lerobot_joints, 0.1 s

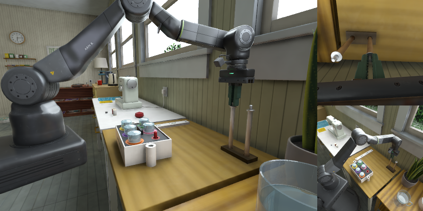R joints 31 59 42 0 79 -21, 614 -413 194, 0 0 -100, 18 98 0, 8. Torso joints 450. Base. Camera 13 -668 298, 65 73 -19, 74 -67 -1
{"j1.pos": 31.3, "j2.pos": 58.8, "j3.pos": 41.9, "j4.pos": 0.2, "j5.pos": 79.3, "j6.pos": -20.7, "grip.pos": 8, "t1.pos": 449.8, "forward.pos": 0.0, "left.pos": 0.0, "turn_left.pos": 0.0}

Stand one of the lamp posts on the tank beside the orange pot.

{"j1.pos": 31.4, "j2.pos": 57.5, "j3.pos": 41.5, "j4.pos": 0.2, "j5.pos": 81.1, "j6.pos": -20.8, "grip.pos": 0, "t1.pos": 449.9, "forward.pos": -0.1, "left.pos": 0.2, "turn_left.pos": 0.0}
